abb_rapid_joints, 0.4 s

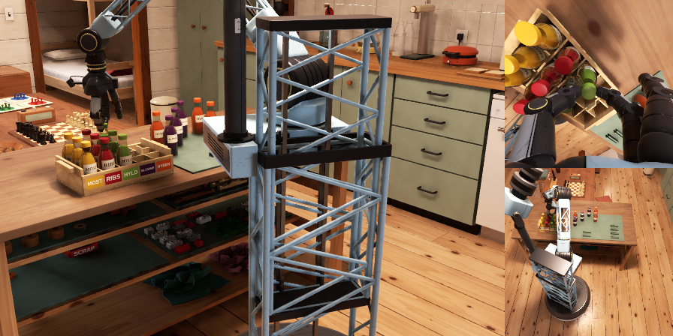R joints -24 42 28 95 -31 49 88, 592 486 977, 7 -3 -100, 93 -36 8, 22, tips 0 -24 175, 30 94 176, 0 21 177, -30 94 177. Torso joints 543. Base. Camera -1354 562 1464, 90 -28 -33, -30 -96 0
MoveAbsJ [-24.5,42.4,28.0,94.8,-30.5,48.8,87.6], vmax, fine, tool0;
g_MoveTo 22.4;
Set_thumb [0.0,-24.2,175.3];
Set_index [30.3,94.4,176.3];
Set_middle [0.0,21.5,177.4];
Set_ring [-30.3,94.4,176.7];
Set_torso [542.6];
Set_base [0.0,0.0,0.0];

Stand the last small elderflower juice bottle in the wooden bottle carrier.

MoveAbsJ [-24.7,42.8,27.5,95.2,-30.8,47.8,88.0], vmax, fine, tool0;
g_MoveTo 7.3;
Set_thumb [0.0,-11.2,170.3];
Set_index [30.3,94.5,176.2];
Set_middle [0.0,1.4,169.4];
Set_ring [-30.3,94.3,176.7];
Set_base [0.1,0.0,0.0];
